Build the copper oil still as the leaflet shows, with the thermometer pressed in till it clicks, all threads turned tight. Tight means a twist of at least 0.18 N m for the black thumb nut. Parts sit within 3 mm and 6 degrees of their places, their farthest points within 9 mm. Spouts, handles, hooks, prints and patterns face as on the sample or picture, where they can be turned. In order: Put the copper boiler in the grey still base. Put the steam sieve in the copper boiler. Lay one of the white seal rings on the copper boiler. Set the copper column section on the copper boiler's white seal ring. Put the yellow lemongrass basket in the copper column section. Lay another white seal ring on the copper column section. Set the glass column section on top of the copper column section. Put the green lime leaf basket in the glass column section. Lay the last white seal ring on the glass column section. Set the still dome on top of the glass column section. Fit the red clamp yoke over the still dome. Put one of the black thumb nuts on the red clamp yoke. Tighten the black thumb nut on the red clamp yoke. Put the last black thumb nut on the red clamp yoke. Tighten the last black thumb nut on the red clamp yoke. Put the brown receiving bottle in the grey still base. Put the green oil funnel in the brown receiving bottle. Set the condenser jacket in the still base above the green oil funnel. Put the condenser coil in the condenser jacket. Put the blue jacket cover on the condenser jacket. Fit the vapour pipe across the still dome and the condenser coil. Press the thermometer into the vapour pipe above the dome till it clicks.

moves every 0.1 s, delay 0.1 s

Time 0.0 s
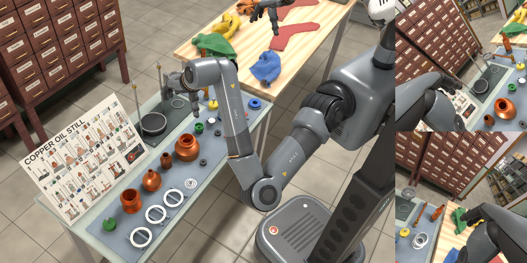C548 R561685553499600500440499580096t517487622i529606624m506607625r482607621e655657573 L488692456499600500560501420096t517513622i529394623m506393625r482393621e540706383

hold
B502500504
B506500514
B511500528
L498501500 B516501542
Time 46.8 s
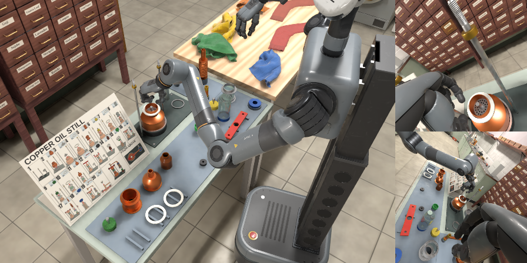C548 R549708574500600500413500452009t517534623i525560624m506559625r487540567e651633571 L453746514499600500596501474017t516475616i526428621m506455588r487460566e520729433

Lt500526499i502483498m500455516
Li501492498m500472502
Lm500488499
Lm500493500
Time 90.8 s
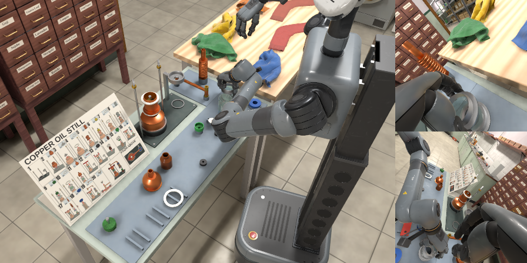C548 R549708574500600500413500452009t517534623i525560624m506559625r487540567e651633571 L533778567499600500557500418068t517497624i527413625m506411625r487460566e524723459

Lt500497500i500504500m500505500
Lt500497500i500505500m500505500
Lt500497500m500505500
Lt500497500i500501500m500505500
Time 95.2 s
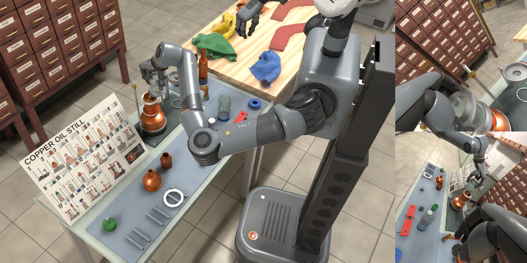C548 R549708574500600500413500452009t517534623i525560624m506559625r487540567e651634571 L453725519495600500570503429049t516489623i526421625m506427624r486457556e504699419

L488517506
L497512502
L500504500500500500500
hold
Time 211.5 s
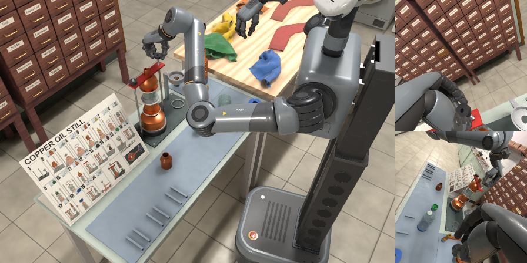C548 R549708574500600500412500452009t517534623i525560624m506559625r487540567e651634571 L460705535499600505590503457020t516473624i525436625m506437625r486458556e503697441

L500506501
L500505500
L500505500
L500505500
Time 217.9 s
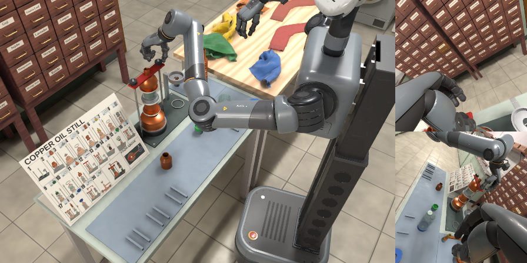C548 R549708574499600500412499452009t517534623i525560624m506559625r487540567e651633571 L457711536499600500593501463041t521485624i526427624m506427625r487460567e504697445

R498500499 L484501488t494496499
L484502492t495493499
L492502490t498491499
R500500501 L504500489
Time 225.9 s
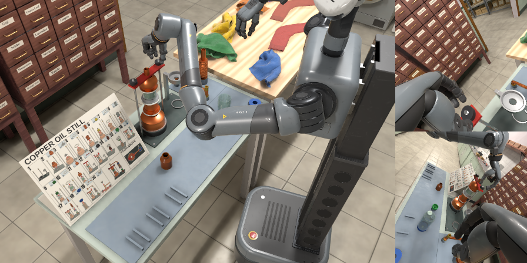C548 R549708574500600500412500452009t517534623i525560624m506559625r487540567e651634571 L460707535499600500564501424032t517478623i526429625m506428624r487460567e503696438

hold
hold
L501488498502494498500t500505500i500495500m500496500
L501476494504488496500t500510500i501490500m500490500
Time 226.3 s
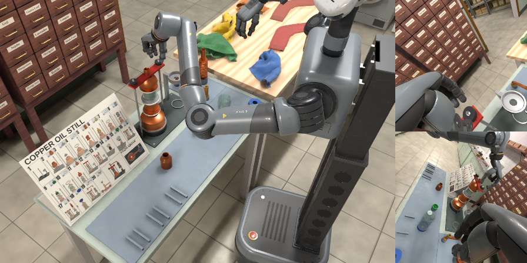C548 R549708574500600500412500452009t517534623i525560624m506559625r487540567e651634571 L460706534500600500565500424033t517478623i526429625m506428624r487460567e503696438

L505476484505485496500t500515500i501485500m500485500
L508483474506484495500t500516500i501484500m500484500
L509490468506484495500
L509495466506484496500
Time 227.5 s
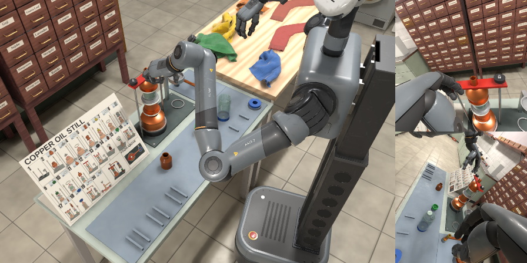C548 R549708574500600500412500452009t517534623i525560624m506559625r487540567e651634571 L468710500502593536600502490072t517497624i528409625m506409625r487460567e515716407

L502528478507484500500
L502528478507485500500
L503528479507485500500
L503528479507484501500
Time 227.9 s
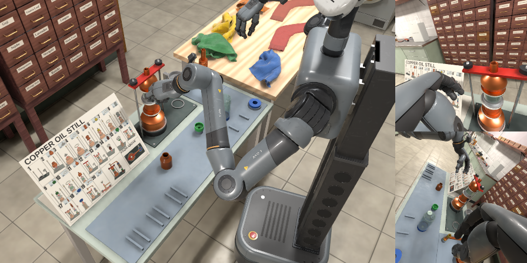C548 R549708574500600500412500452009t517534623i525560624m506559625r487540567e651634571 L468722491492588546599502515072t517497624i528409625m506409625r487460567e526726398

L504528479507484502500
L504528479507484502500
L505527480507484502500
L505528480507484503500e532513488
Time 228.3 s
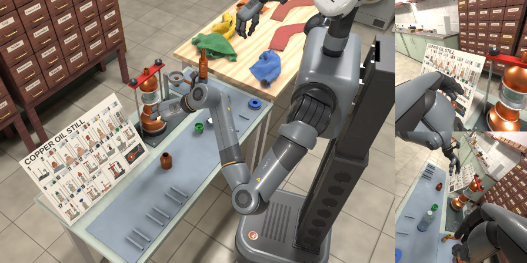C548 R549708574500600500412500452009t517534623i525560624m506559625r487540567e651634571 L469733483479583551593502536072t517497624i528409625m506409625r487460567e537732393

L506529480507484504500e532511489
L506529480507484504500e533511492
L507528480506484504500e532511495
L507528481506484505500e531509497
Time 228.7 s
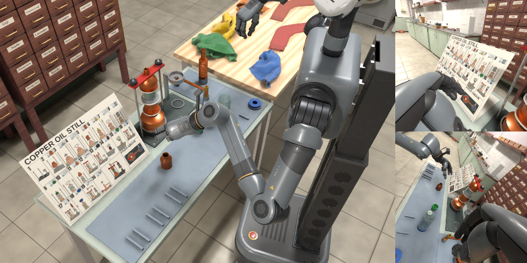C548 R549708574500600500412500452009t517534623i525560624m506559625r487540567e651634571 L472747473459575552580502560072t517497624i528409625m506409625r487460567e555738388

L507528482506484505500e529509500
L507529483505484505500e527508503
L505532484505485505500e523507504
L502534486504487505500
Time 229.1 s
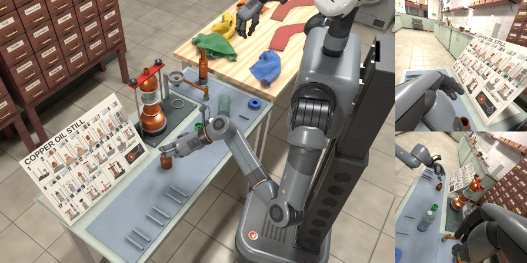C548 R549708574500600500412500452009t517534623i525560624m506559625r487540567e651634571 L474760465442566547563502577072t517497624i528409625m506409625r487460567e567742389

L497530493502492503500
L494523501
L495513503
L498505502
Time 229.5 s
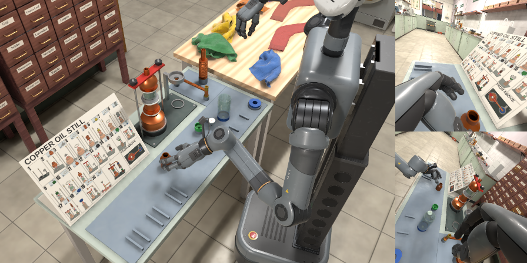C548 R549708574500600500412500452009t517534623i525560624m506559625r487540567e651634571 L472770464436564544558502582072t517497624i528409625m506409625r487460567e569744392

hold
L500500500
hold
hold
L497508502t500496500i500502500m500503500
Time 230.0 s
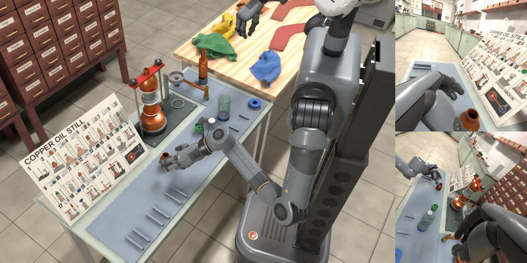C548 R549708574500600500412500452009t517534623i525560624m506559625r487540567e651634571 L472770464437564544558502582072t517497624i528409625m506409625r487460567e569744392

L494516504t500494500i500504500m500505500e494501504
L492519506t500494500m500505500
L492519506t500495500i500504500m500505500
L493517506t500495500i500504500m500505500
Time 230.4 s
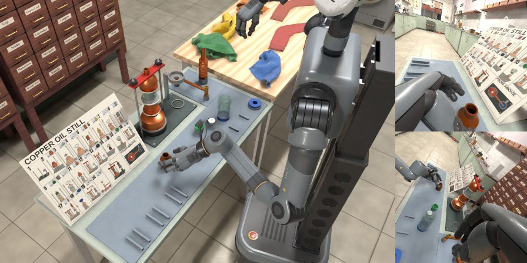C548 R549708574500600500412500452009t517534623i525560624m506559625r487540567e651634571 L469777466437564544558502582063t517492624i527412625m506413625r487460567e567745395

L494514504t500495500i500504500m500505500
L497508502i500504500m500505500
L499503501t500496500i500504500m500505500
Lt500496500i500504500m500505500
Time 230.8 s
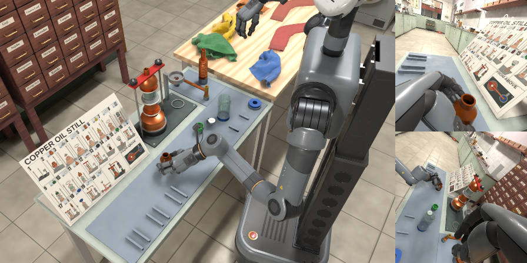C548 R549708574500600500412500452009t517534623i525560624m506559625r487540567e651634571 L467782467437564544558502582052t517487624i527417625m506419625r487460567e566746397

Li500505500m500505500
Lt500496500i500505500m500505500
Lt500496500i500505500m500505500
Lt500501500i499505500m500500499
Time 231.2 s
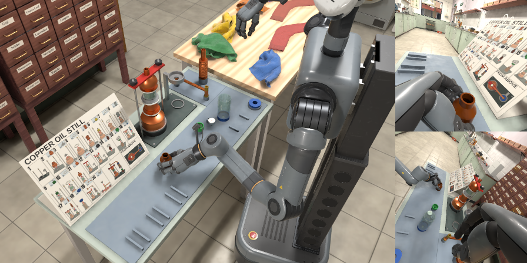C548 R549708574500600500412500452009t517534623i525560624m506559625r487540567e651634571 L467782467437564544558502582044t517484624i526423625m506424625r487460567e566746397

Li499506500m500499500
Li500503500
Lt500492499i500502499m500504499r500500499
Lt501485498i500504499m500507498r500500497
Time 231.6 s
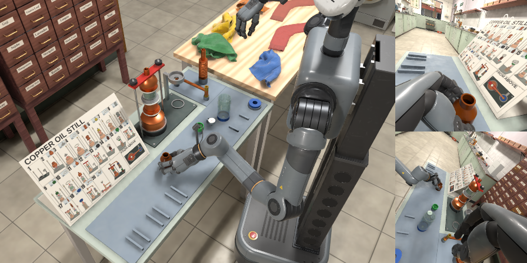C548 R549708574500600500412500452009t517534623i525560624m506559625r487540567e651634571 L467782467437564544558502582044t517486624i526427625m506424625r487460567e566746397

Lt501481497i500506498m500509498
Li499508499r500500497
Lr500500497
Lr500500497
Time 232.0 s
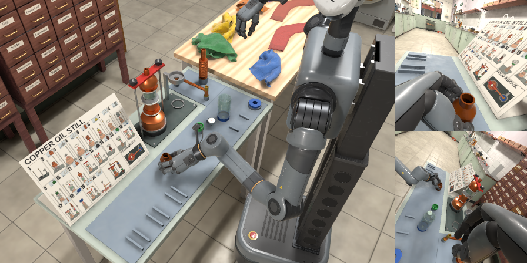C548 R549708574500600500412500452009t517534623i525560624m506559625r487540567e651634571 L467782467437564544558502582040t517483623i526426625m506426624r487460563e566746397

Lm500508498r500500497
hold
L500498500r500500497
L501488502500501500500
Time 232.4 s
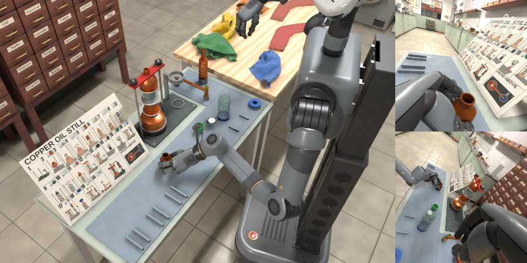C548 R549708574500600500412500452009t517534623i525560624m506559625r487540567e651634571 L467782467437564544558502582040t517483623i526426625m506426624r487460560e566746397

L502478507500502500500e496498497
L504478521500507500500r500499499e491499501
L507483537500512500500e489501507
L509489545500514500500e488502511
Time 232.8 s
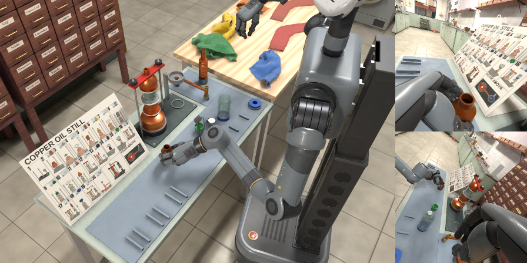C548 R549708574500600500412500452009t517534623i525560624m506559625r487540567e651634571 L469774474440564548564502577040t517483623i526426625m506426624r487459558e564746397

L511495547500514500500r500499499e488503513
L511498546500515500500e488503514
L510500546500515500500e487502515
L510501546500515500500e486501517
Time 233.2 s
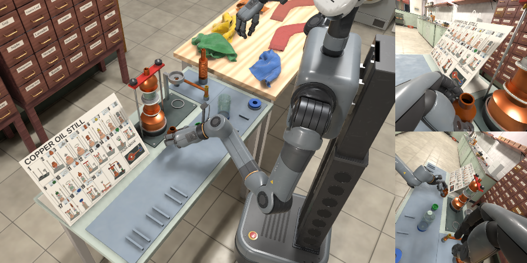C548 R549708574500600500412500452009t517534623i525560624m506559625r487540567e651634571 L474772498454564561581502559040t517483623i526426625m506426624r487458557e557747404

L510503547500515500500e486501518
L511503547501515500500e485501519
L510503547501514500500e485500521
L509503546500514500500e485498523
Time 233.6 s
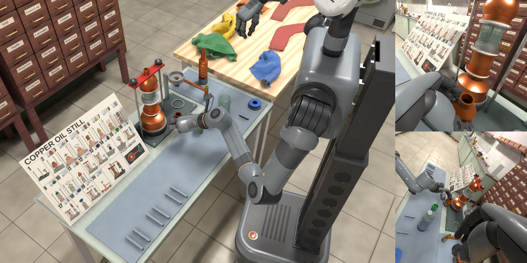C548 R549708574500600500412500452009t517534623i525560624m506559625r487540567e651634571 L479774520468564570592502539040t517483623i526426625m506426624r487458557e550748413

L509503547500515500500e484497524
L508504547500515500500e483496525
L504504547500515500500e482494528
L495505544500513500500e481491530
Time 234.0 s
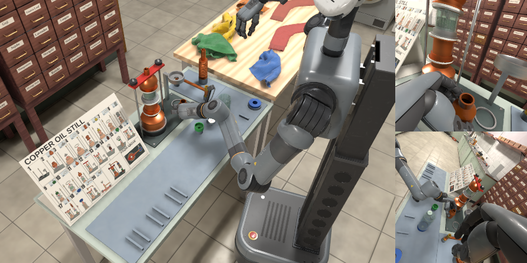C548 R549708574500600500412500452009t517534623i525560624m506559625r487540567e651634571 L482776541485565575598503518040t517483623i526426625m506426624r487458557e543746425

L486506539500510499500e481489531
L482505528500506499500e485490526
L483504515e491493518
L489502506e495496510
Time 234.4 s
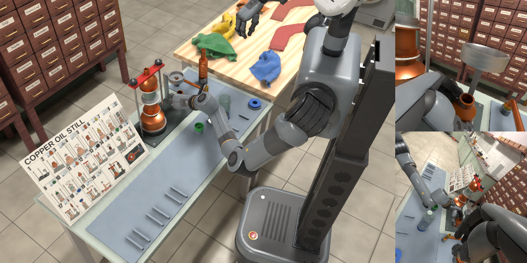C548 R549708574500600500412500452009t517534623i525560624m506559625r487540567e651634571 L476778554493565576600502508040t517483623i526426625m506426624r487458557e536742437

L495500502
hold
Lt503484497r500499500
hold
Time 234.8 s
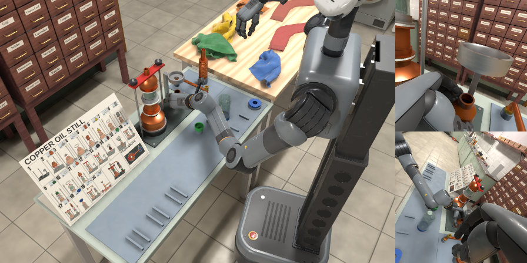C548 R549708574500600500412500452009t517534623i525560624m506559625r487540567e651634571 L474778555493565576600502508040t517483623i526426625m506426624r487458557e536741438

hold
L500501499
L499503500499500501500
L499505500498500501500
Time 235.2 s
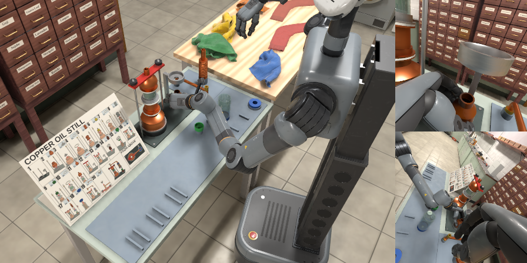C548 R549708574500600500412500452009t517534623i525560624m506559625r487540567e651634571 L474779555493565576600502508040t518482623i526426625m506426624r486457557e536741438

L500505500
L500505500499500500500
L500505500
L500504500t500484497
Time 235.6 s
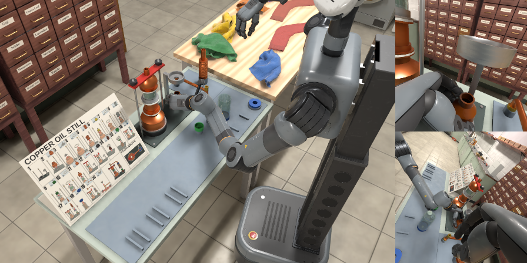C548 R549708574500600500412500452009t517534623i525560624m506559625r487540567e651634571 L474781555492566574600503508040t518482623i526426625m506426624r486457557e536741439

L500503499
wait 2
Lt501485498
Lt500493499i500504499m500504499
Lt500501500i500499500m500500501
Lm500499500
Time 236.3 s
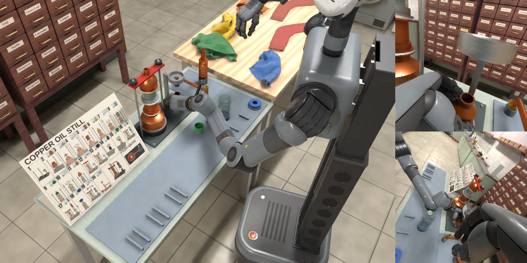C548 R549708574500600500412500452009t517534623i525560624m506559625r487540567e651634571 L474782555492566574600503508043t518484623i526425625m506425625r486457557e536741439

Lt500501500i500498500m500498500
Lt500501500i500498500m500497500
Lt500503500i500497500m500496500
Lt500505500i501494500m500495500r500502504
Lt499503500r500502506
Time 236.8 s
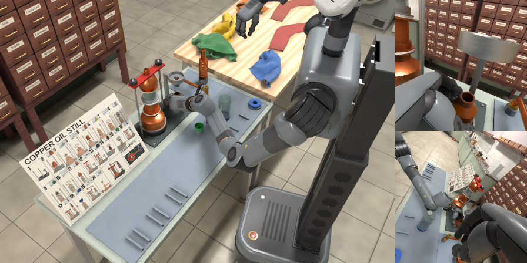C548 R549708574500600500412500452009t517534623i525560624m506559625r487540567e651634571 L474782555492567574600503508047t518486623i526423625m506422625r486457557e536741439

Lr500502507
Li500499500m500499500r500501506
L502495495
L505487487
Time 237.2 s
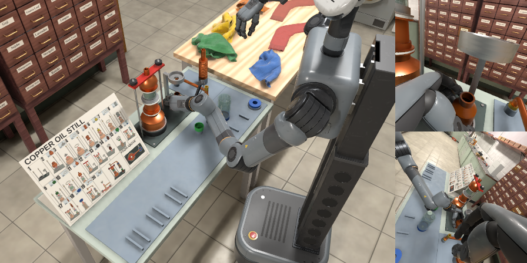C548 R549708574500600500412500452009t517534623i525560624m506559625r487540567e651634571 L474782555492566574600503508054t517489623i527418625m506419625r487460565e536741439

L506483482r500500501
L506483483r500500501
L505489488e497499485
hold
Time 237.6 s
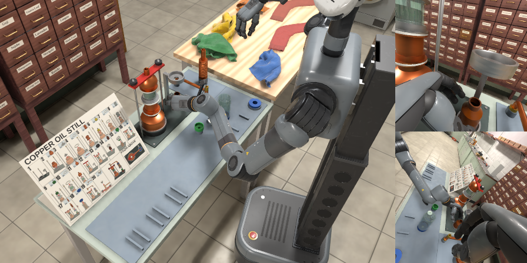C548 R549708574500600500412500452009t517534623i525560624m506559625r487540567e651634571 L477775547492566574600503508054t517489623i527418625m506419625r487460566e536742429

hold
hold
L501499498t500499500m500501500
L509495490i500501500
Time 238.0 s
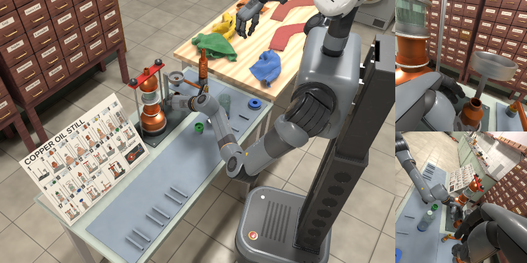C548 R549708574500600500412500452009t517534623i525560624m506559625r487540567e651634571 L477775547492566574600503508053t517488623i527418625m506419625r487460567e536742429

L518492480
L524489470503499500500
L526487461506498500500e522506457
L521488454507497500500e523501452
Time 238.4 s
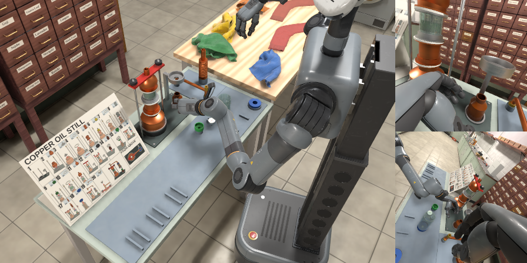C548 R549708574500600500412500452009t517534623i525560624m506559625r487540567e651634571 L487770534491563577600503510052t517488623i527419625m506419625r487460567e543744415

L516489451506497500500e525497451
L513491450506498500500e528493452
L512493450507498501500e532490453
L518499454507497501500e539490459
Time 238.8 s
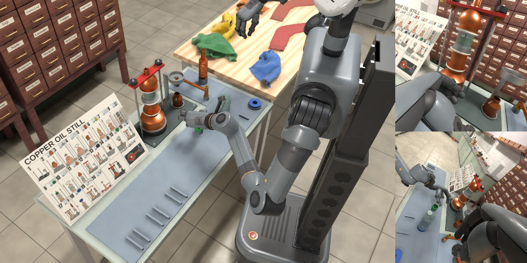C548 R549708574500600500412500452009t517534623i525560624m506559625r487540567e651634571 L494766513487556582599502514052t517488623i527419625m506419625r487460567e555742393

L523505463506497500500e543492469
L517513482504499500500e532499488
L507518500e516506504
L501513506e506506508
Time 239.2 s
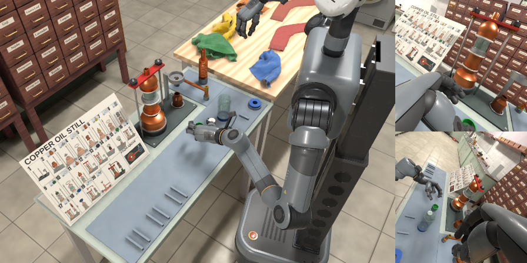C548 R549708574499600500412500452009t517534623i525560624m506559625r487540567e651634571 L501769503485551585599502516052t517488623i527419625m506419625r487460567e568740386

L500506504e502503504
L500502500500499500500e500501501
hold
hold
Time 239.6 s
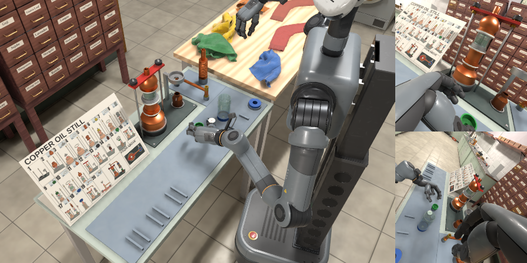C548 R549708574500600500412500452009t517534623i525560624m506559625r487540567e651634571 L501772505485551585599502517052t517488623i527419625m506419625r487460567e569742388

hold
L498507506
L498515511501501500500
L498519513
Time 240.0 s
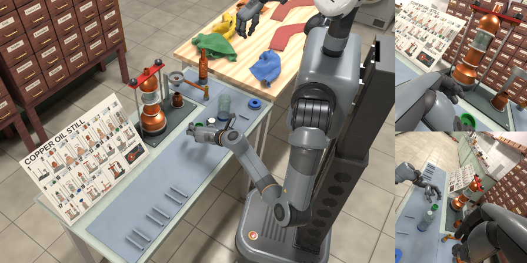C548 R549708574500600500412500452009t517534623i525560624m506559625r487540567e651634571 L500775507485550585599502516052t517488623i527419625m506419625r487460567e570744391

L498519512
L499517511
L499514509e498505511
L499508505
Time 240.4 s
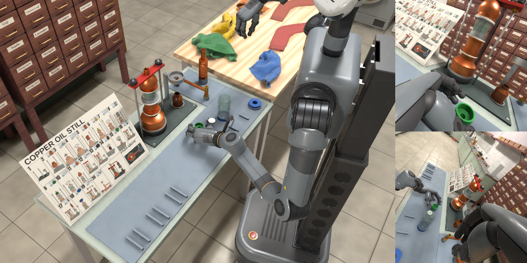C548 R549708574500600500412500452009t517534623i525560624m506559625r487540567e651634571 L499782512485550585599502516052t517488623i527419625m506419625r487460567e570747397

hold
hold
hold
Lt500495500i500505500m500505500
hold
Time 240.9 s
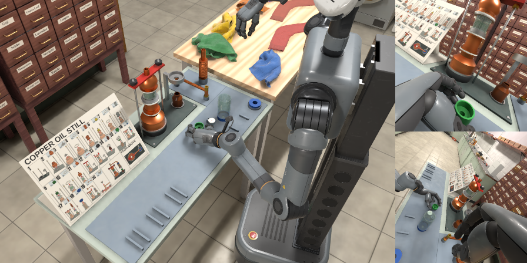C548 R549708574500600500412500452009t517534623i525560624m506559625r487540567e651634571 L499783512485550585599502516052t517488623i527419625m506419625r487460567e570747398

Lt500495500i500505500m500505500
Lt500496500i499505500m500505500
Lt500496500i499506500m500505500
Lt500496500i499506500m500505500
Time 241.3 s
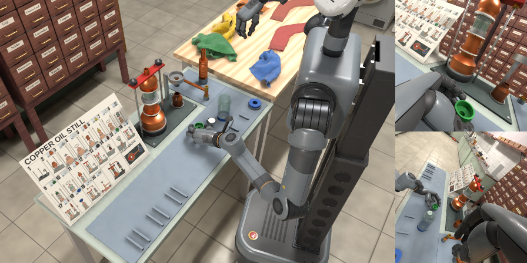C548 R549708574500600500412500452009t517534623i525560624m506559625r487540567e651634571 L499783512486550585599502516038t517482623i526427625m506427625r487460567e570747398

Lt500501500i499506500m500502500
Lt500498500i500502500
Lt501493499i500502499m500502499r500500498
Lt501487498i500503498m500504498r500500497
Lt501488498
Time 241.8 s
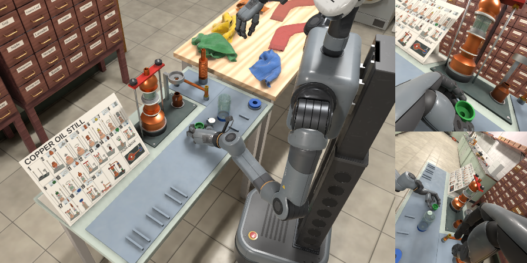C548 R549708574500600500412500452009t517534623i525560624m506559625r487540567e651634571 L499783512486550585599502516036t517481623i526429625m506429624r487460565e570747398

Li500506499m500506499r500500497
Lr500500497
hold
Lr500500497
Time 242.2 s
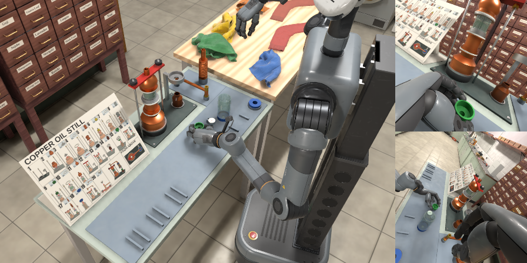C548 R549708574500600500412500452009t517534623i525560624m506559625r487540567e651634571 L499783512486550585599502516035t517480623i526429625m506429625r487460562e570747398

L500494500
L500482500
L497473505r500499497
L491470514
